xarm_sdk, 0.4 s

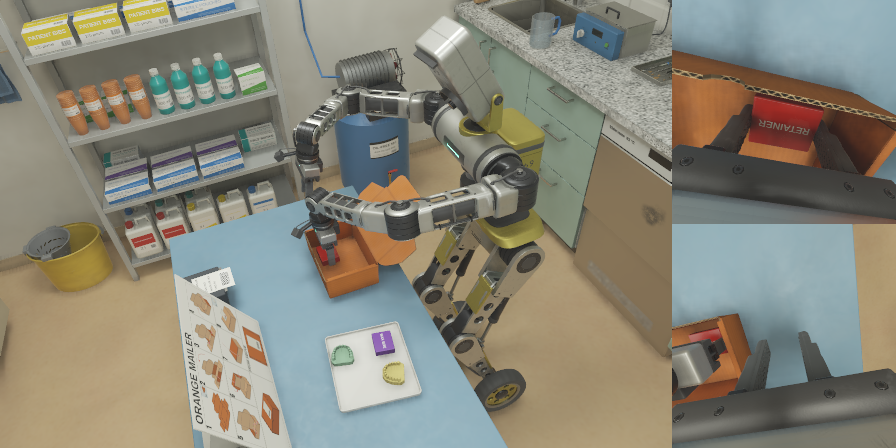R 506 -206 142, 17 0 -99, 0 -100 0, 35. L 502 -42 21, 0 0 -100, 0 -100 0, 69. Base. Camera 708 1111 1165, -16 -73 -66, -95 30 -11
right.set_servo_cartesian([505.6, -205.5, 141.9, 180.0, -9.8, 0.0])
right.set_gripper_position(273)
left.set_servo_cartesian([502.5, -41.6, 21.0, 180.0, 0.1, 0.2])
left.set_gripper_position(531)
base.move(0.0, 0.0, 0.0)

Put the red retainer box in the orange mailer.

right.set_servo_cartesian([505.7, -205.3, 141.9, 180.0, -9.8, 0.0])
left.set_servo_cartesian([502.7, -41.6, 20.4, 179.9, 0.0, 0.2])
left.set_gripper_position(616)
base.move(-0.1, 0.0, 0.0)
